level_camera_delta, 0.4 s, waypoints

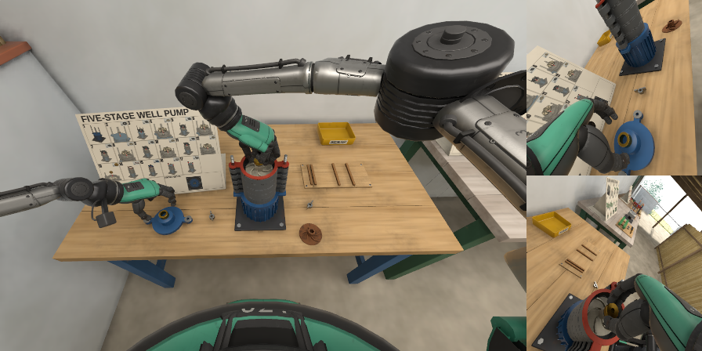R -11 368 350, 0 100 0, 100 0 -3, 18, tips 16 30 124, 24 62 125, 6 64 125, -10 43 56, -22 41 51. L -317 539 299, 1 100 -1, -70 0 -71, 61, tips 15 -9 124, 24 -85 125, 6 -85 125, -10 -40 66, -21 -39 60. Base. Head 0 49. Camera 623, 0 78 62, 100 0 0

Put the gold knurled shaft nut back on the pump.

R500499499500500500501t500499500i500501500m500501500r500500500l500500500 L500500500500500500501t500500500i500500500m500500500r500500500l501500500 B500500500
